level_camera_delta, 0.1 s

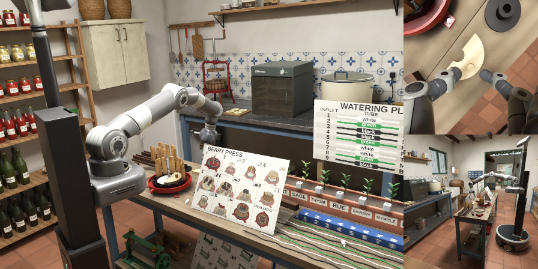R -37 701 1797, -23 97 1, 7 0 100, 30, tips 0 -28 175, 30 122 159, 0 25 178, -30 122 159. Base. Camera 799, -2 30 95, 100 8 0

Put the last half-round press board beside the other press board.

R499526501501499500499t500500500i500503497m500500500r500503497
